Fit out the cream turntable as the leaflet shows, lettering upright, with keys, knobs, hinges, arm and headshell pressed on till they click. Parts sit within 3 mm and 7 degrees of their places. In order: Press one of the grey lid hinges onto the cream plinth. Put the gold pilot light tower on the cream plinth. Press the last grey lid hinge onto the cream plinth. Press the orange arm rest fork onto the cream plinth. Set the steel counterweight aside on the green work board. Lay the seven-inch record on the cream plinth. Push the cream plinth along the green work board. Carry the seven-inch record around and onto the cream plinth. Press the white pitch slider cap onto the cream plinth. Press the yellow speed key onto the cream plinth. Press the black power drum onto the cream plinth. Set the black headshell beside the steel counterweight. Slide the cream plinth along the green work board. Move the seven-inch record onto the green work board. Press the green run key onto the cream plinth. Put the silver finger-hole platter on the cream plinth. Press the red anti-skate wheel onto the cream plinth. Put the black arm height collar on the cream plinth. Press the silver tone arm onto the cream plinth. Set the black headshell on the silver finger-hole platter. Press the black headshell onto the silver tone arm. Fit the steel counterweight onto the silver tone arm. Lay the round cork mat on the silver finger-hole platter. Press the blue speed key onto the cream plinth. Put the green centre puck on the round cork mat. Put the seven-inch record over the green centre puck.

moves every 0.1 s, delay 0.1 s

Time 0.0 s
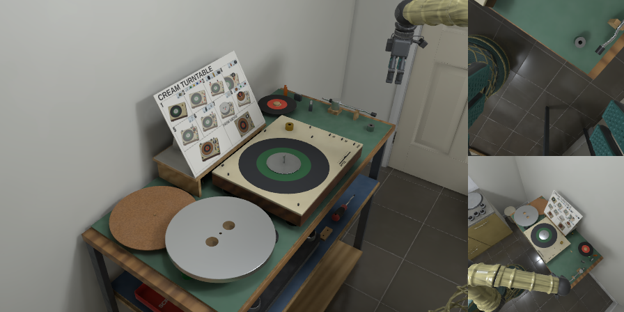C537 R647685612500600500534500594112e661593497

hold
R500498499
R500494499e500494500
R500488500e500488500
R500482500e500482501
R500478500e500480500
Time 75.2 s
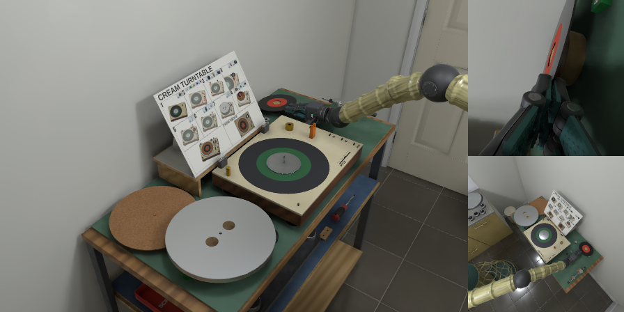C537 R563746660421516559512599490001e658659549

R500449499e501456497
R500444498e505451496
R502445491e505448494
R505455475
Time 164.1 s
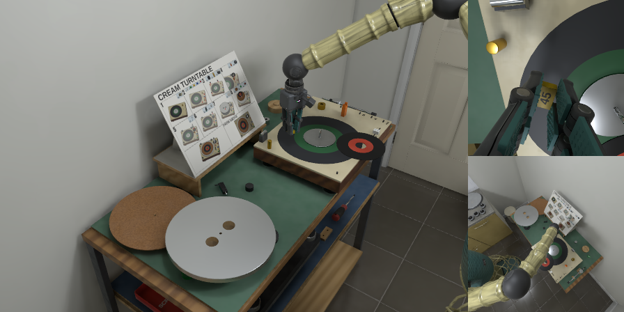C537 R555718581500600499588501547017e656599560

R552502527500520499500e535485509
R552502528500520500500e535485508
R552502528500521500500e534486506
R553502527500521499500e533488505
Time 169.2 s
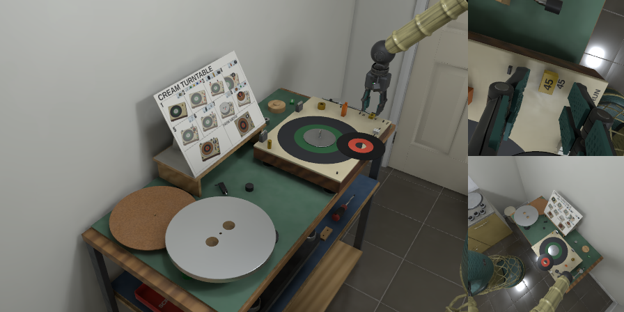C537 R636724623502600502580500440046e703583566

R451495468500498500500e469496490
R451501467500498500500e464499490
R451500467499498501500
R450499467499498501500
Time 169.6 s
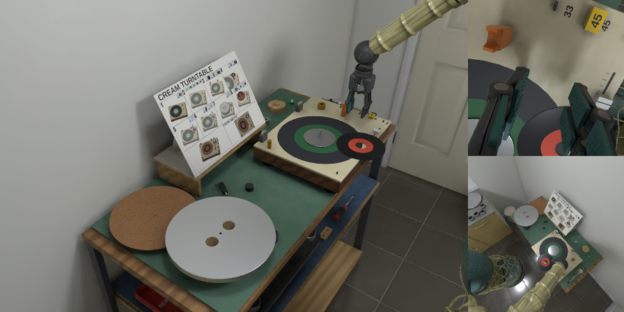C537 R616720609502600502582500442046e689580561

R450500467e464502487
R450500466500498500500e465503487
R451500467e466504487
R451500467499498501500
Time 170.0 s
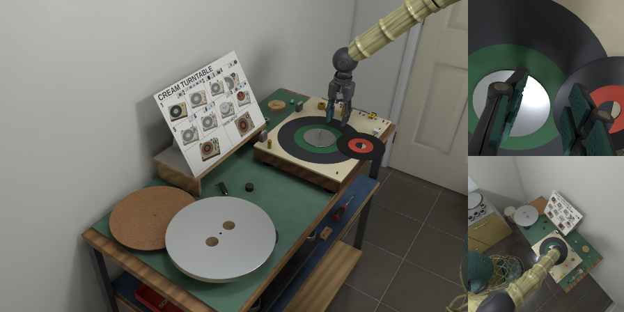C537 R594720595502600502583500445046e673580555

R451500467499498501500
R450499466500498501500
R451499466500498501500e467509484
R451499467500498501500e469512486
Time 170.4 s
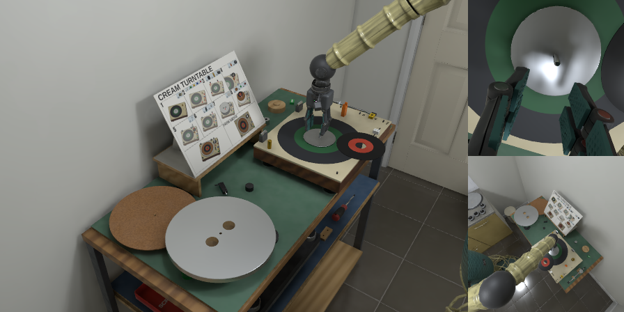C537 R573720581501600501585500447046e657583548

R451500468499498501500
R451500467499498501500
R451500466500498500500e467514481
R450500466500498500500e467517482
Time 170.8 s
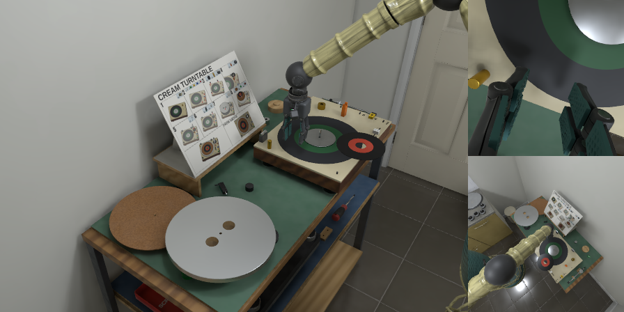C537 R551720567501600500586500449046e642588540

R451500468500498501500e468518481
R451500468500498501500e469519479
R452501468500498501500
R458509471499498501500
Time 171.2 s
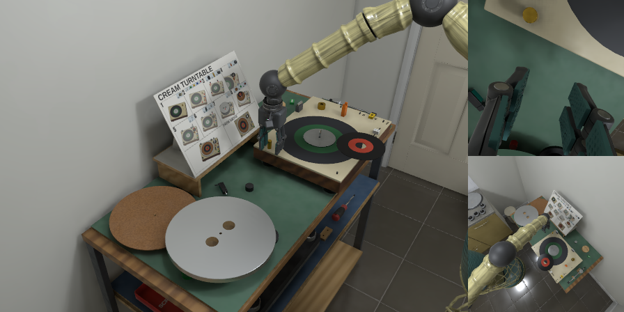C537 R530720553501600500588499452046e628596532

R466518477500498501500
R479527486500499501500
R490532493e487524500
R497534499e492523505
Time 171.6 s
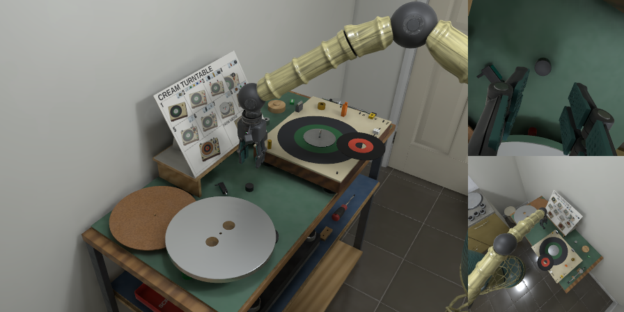C537 R514728542501600500589499454046e615610525

R500534500
R501531500
R500524500
R500513500
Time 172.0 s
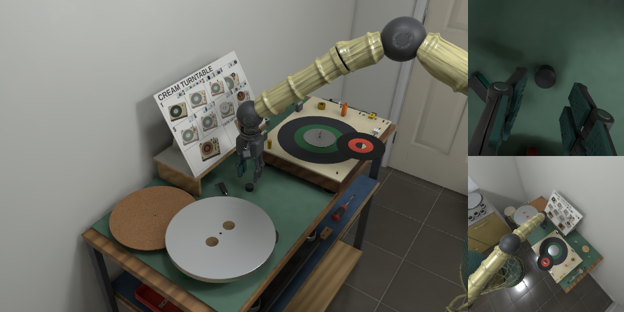C537 R514743542500600500589500454046e612618526

hold
R501500500
hold
hold
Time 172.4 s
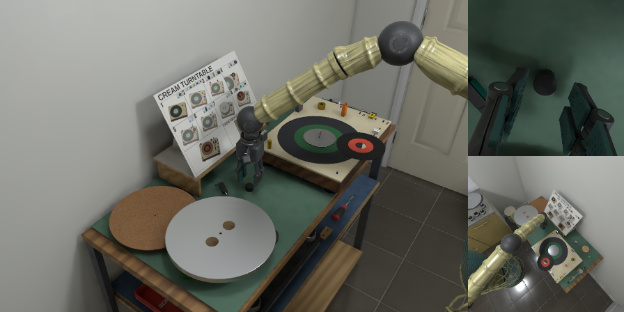C537 R514744542500600500589500454046e612619526

hold
R501500501
hold
hold
hold
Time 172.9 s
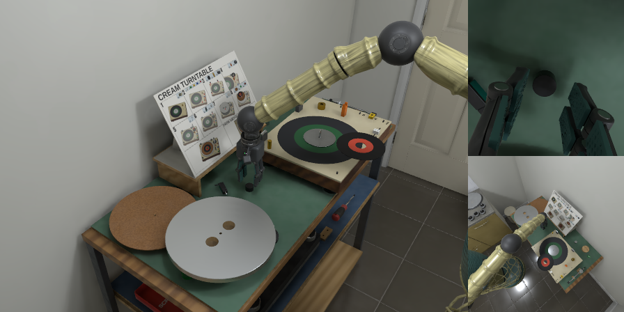C537 R514745543500600500589500454046e612618526

R500509499
R500518498
R500521498
R499517498
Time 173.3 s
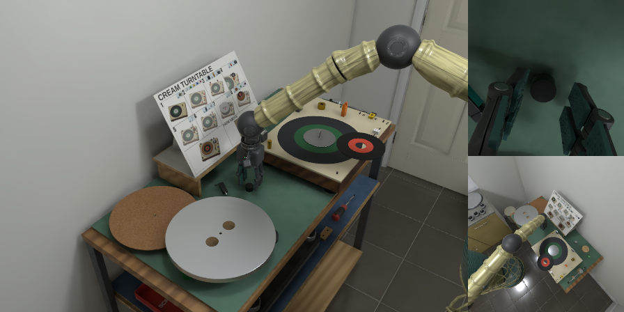C537 R514750542500600500589500454046e611621526

R500510498
hold
hold
hold
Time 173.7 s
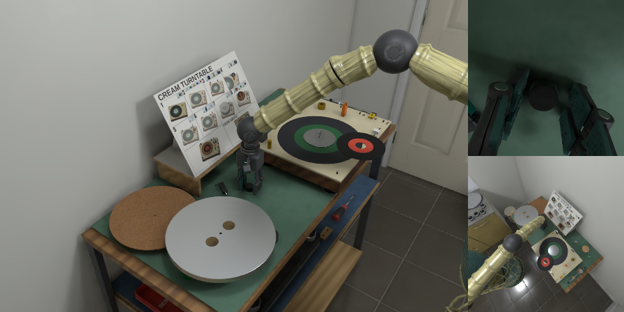C537 R514753542500600500589500454046e610624526

R500500500500500500460
R500500500500500500460
R500500500500500500460
R500499500500500500470
R501497500
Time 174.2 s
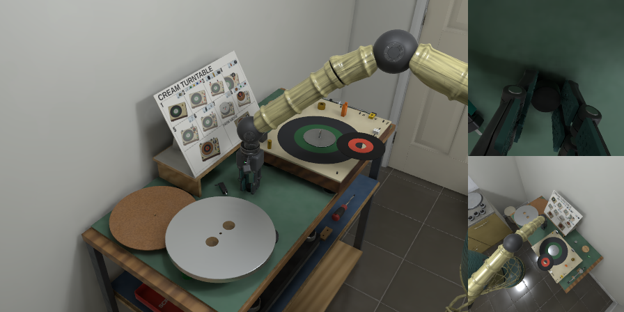C537 R514753542500600500589500454028e610624526

R504486500e506488503
R511474499e512475504
R530471499e521459506
R548474498e528450507
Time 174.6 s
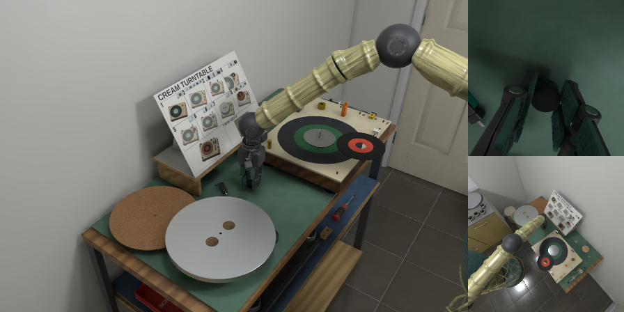C537 R516748542500600500589500454027e612618527

R557475498e533448508
R558476498e535452507
R558476499e536455505
R558476499e537457503
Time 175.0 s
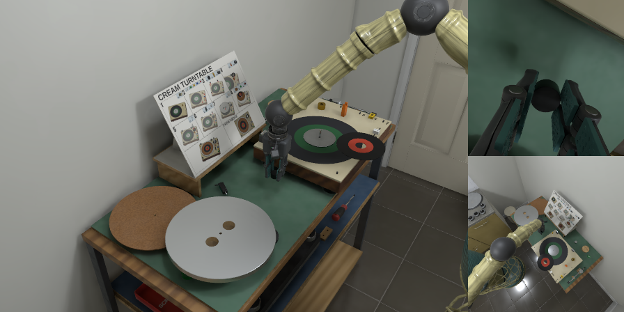C537 R538737541499600500589501454027e626596529

R558476498e538459502
R557476498e538462502
R557476498e540464501
R557477498e541466499
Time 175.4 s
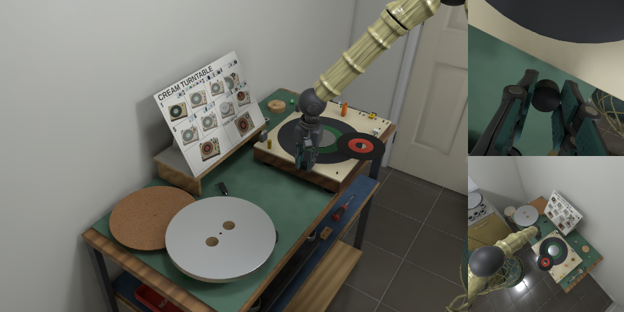C537 R563727540499600500589501454027e642578530

R553481499e538472499
R546487499e532478499
R530503499e513492501
R515518500e496505503
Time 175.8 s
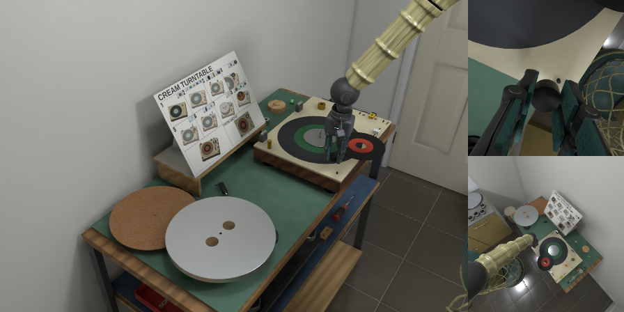C537 R585718539499600500589501454027e659565529

R504525500e486512503
R501524500e485512502
R500513500e490507501
Re496502501
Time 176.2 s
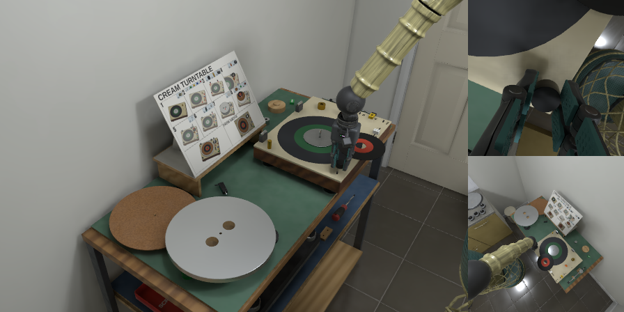C537 R589727539500600499589500454027e655569530

hold
hold
hold
hold
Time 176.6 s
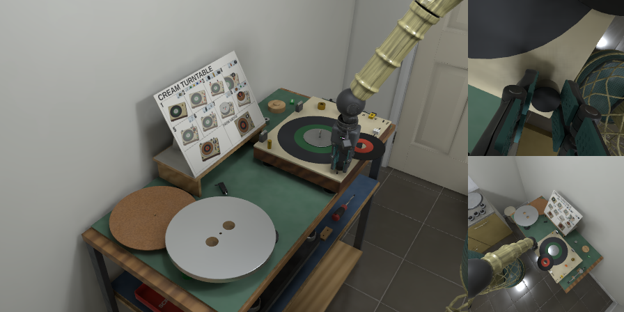C537 R589728539500600500589500454027e654569530

R496500493500500501500
R492500488500500502500
R493500490
hold
